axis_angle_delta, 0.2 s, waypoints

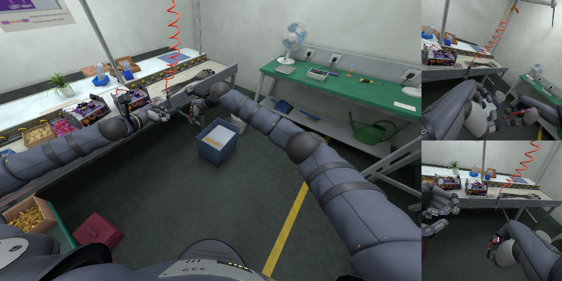R 621 147 313, -21 37 -90, 91 42 -4, 0, tips 14 39 124, 17 55 125, 7 45 63, -10 43 56, -22 42 51. L 585 228 371, 43 -79 -44, -88 -48 0, 8, tips 18 -30 107, 18 -63 108, 6 -44 74, -9 -40 66, -21 -39 60. Base. Head 6 49. Camera 128 8 744, 66 7 -75, 10 -100 0

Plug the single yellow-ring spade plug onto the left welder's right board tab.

right position: 0.0 0.0 0.0; thumb: 0.1 1.0 -0.3; index: 0.1 -0.9 -0.3; middle: 0.0 0.0 0.0; ring: 0.0 0.0 0.0; little: 0.1 -0.1 0.1
left position: 0.0 0.0 0.0; gripper: 0.9; thumb: 0.0 0.0 0.0; index: 0.0 0.0 0.0; middle: 0.0 0.0 0.0; ring: 0.0 0.1 0.0; little: 0.0 0.0 0.0
base: 0.4 0.0 0.3
